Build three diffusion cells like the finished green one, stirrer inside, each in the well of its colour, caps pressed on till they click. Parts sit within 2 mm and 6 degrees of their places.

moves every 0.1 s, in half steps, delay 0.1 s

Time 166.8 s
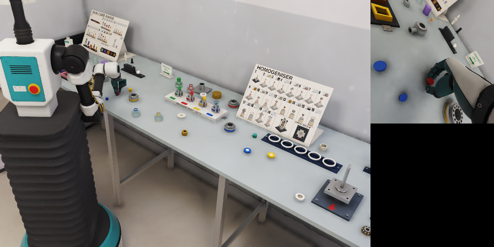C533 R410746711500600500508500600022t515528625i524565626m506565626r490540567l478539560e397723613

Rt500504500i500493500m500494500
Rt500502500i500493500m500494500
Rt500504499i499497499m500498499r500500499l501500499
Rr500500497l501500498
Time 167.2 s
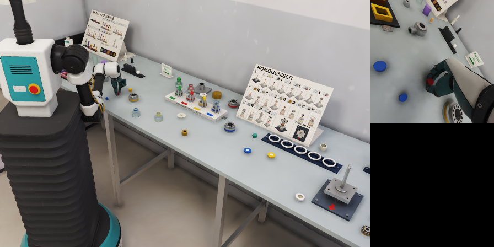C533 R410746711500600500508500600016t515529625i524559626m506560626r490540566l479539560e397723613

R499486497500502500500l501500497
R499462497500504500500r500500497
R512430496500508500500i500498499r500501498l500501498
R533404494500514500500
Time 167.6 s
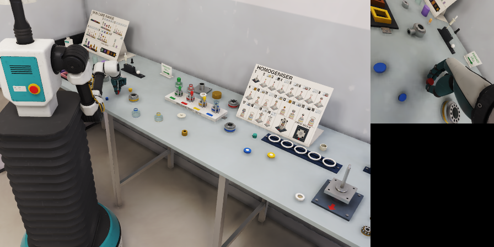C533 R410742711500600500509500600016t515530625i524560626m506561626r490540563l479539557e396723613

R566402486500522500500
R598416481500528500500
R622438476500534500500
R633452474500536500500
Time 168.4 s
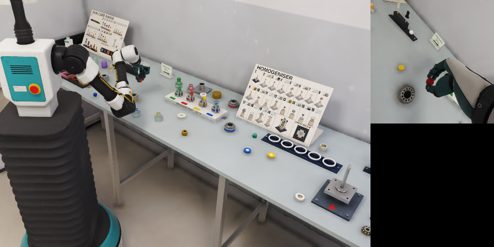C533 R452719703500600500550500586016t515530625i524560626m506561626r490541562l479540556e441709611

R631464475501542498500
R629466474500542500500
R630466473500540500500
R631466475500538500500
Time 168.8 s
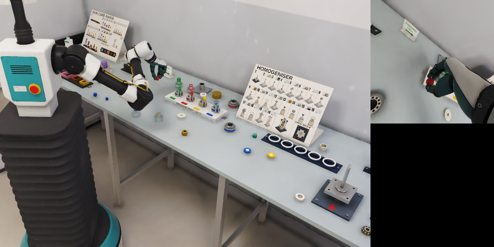C533 R477713698500600500572500570016t515530625i524560626m506561626r490541562l479540556e461691604

R633464474501538498500
R635464475501536498500
R631470475501532498500
R626482476500526500500
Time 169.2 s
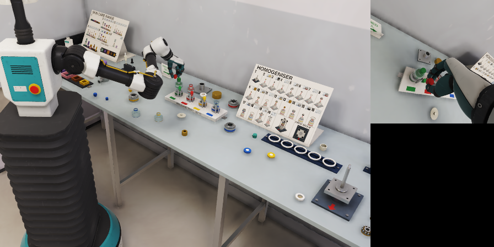C533 R500708694500600500585500553016t515530625i524560626m506561626r490541562l479540556e469678601

R599504480500518500500
R564524485499510497500
R529530492499506497500
R508518497
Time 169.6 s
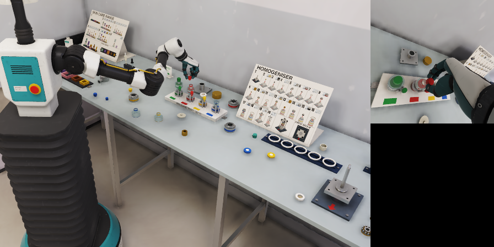C533 R518711690500600500590500543016t515530625i524560626m506561626r490541562l479540556e470676603

hold
hold
hold
R499506502
R501514503
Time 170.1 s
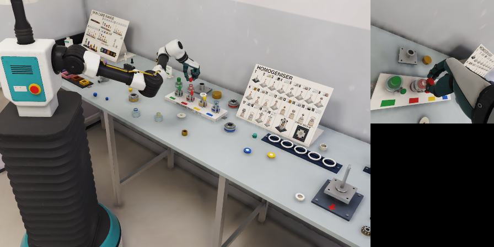C533 R518711690500600500590500543016t515530625i524560626m506561626r490541562l479540556e469677604

R499522502
R500524500
R498524499
R498520499
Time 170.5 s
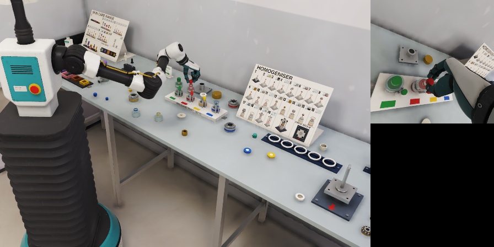C533 R519715691500600500590500543016t515530625i524560626m506561626r490541562l479540556e468680605

R496510499
hold
hold
hold
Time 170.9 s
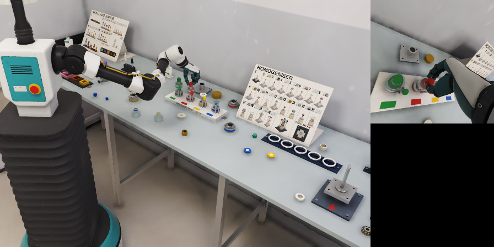C533 R519718691500600500590500543016t515530625i524560626m506561626r490541562l479540556e467682605

Rt501507498m500498499r500500499
Rt502514496i499494498m499494497l500500499
R498502499t503521493i498490497m499490496r500501498l500500498
R498506499t503523492i498489496m499489495r500500497
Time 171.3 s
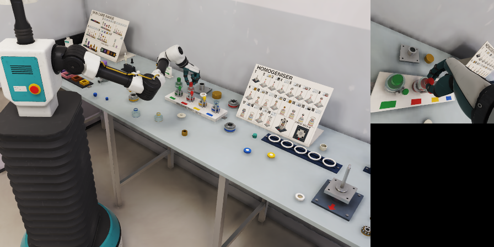C533 R519718691500600500590500543015t516531624i524560626m506561625r490541562l479540555e467682605

R498510499i498488496r500500497l500501498
R498514499r500501497l501501498
R498516499l500501498
R498518499t502522492r499501498l500501498
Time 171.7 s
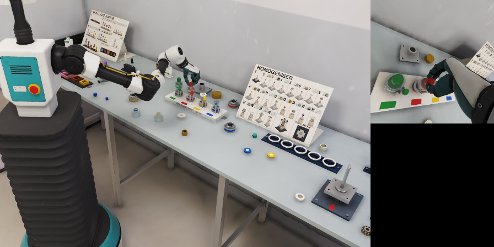C533 R519719691501600500590499543013t516532624i524559625m505560625r490542558l479541553e466682605

hold
hold
R498510499499500502500
R496504499
R496498499
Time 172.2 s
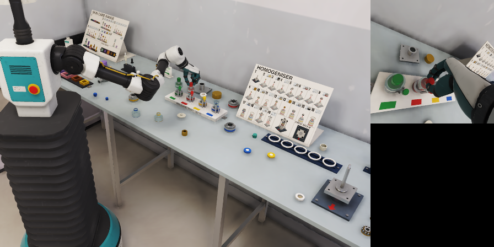C533 R519719691501600500590499543013t516532624i524559625m505560624r490542556l478542551e466683605

R498492499
R498486499
R496484499
R496484499
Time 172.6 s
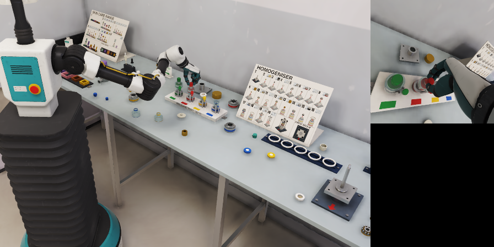C533 R519719691500600500590500543013t516532624i524560625m505560625r490542556l478542551e467681605

hold
hold
Rt501522492r500501499
hold
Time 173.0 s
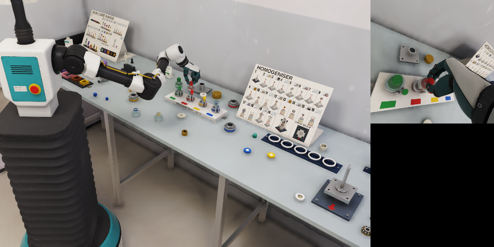C533 R519717691500600500590500543013t516532624i524560625m505560625r490542556l478542551e467681605

R496496500
R493498501500504500500
R491500501
R493504501500504500500
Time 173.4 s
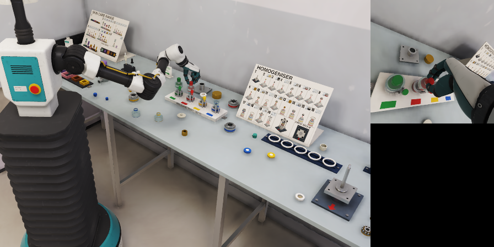C533 R519717691500600500591500542013t516532624i524559625m505561625r490543556l478542551e467681605

R496506500
R496508499
hold
hold
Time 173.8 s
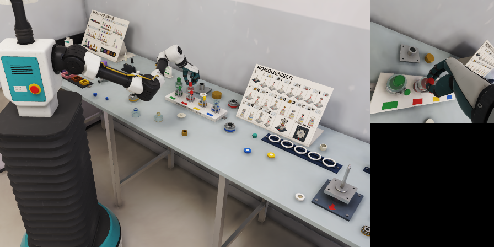C533 R518719692500600500591500541013t515532624i524559625m505561625r490543556l478542551e465683606

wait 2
Rt500512496i499494498m500495498
R498500499t501500500i500500501m500499500
Rt500498500i500502500m500502500
R496496499t500496500i500504500m500504500
R496476499500498500500t500494500i500510499m500508500r500499502l500499501
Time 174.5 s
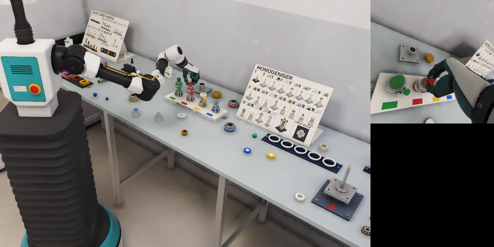C533 R518719691500600500591500541017t515529624i524561626m505562625r490543556l478542551e465683606

R491452501500496500500t500494500m500507500r500497503l500500503
R466432510500486500500t500497500i499505500m501504500r500498506l500499504
R436432519500476500500r500499504l501497504
R403458528500464500500t500501500i500499500l501498505
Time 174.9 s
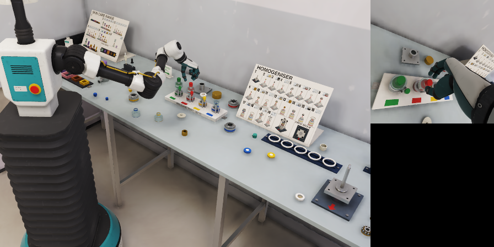C533 R515711693500600500589500546031t515524624i524570625m506569625r490540560l478541555e468679605

R386490532500460500500i500499500r500500502
R378516530500454500500r500500502
R378524529500450500500r500500502l500500502
R378528524499448502500r500500502
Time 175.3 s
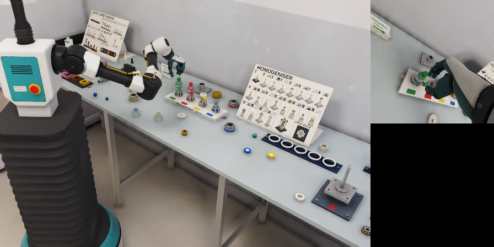C533 R494709698501600500574499568029t515525624i524569625m506569625r490540563l478539559e468680603

R382528519501446503500r500500502
R381528517501444503500r500500502
R385526512500444500500
R384526509500444500500
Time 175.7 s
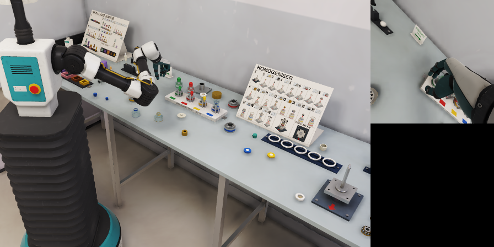C533 R472715702500600500545500589029t515525624i524569626m506569625r490540566l478539560e464688602

R387526508500444500500
R386526504499442502500
R383526500499442502500
R386526495500444500500
